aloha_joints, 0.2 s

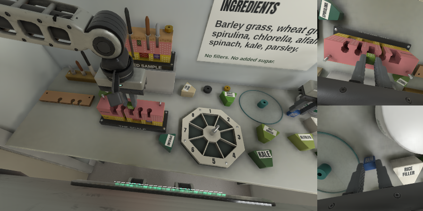R joints 95 72 -122 79 -83 64 22, 419 -494 40, 0 1 -100, -28 -96 0, 24. L joints 100 39 -107 125 90 -77 -98, 335 114 136, 0 -1 -100, 5 100 -1, 18. Torso joints 420. Base. Head 5 57. Camera 110 6 479, 54 5 -84, 9 -100 0
[1.741, 0.676, -1.861, 2.186, 1.572, -1.338, -1.702, 0.16, 1.660, 1.256, -2.123, 1.387, -1.443, 1.117, 0.377, 0.22, 0.420, 0.000, 0.000, 0.000, 0.088, 0.996]

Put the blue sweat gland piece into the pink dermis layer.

[1.733, 0.679, -1.868, 2.186, 1.560, -1.333, -1.702, 0.00, 1.658, 1.255, -2.124, 1.386, -1.442, 1.116, 0.376, 0.01, 0.420, 0.000, 0.000, 0.000, 0.087, 0.996]
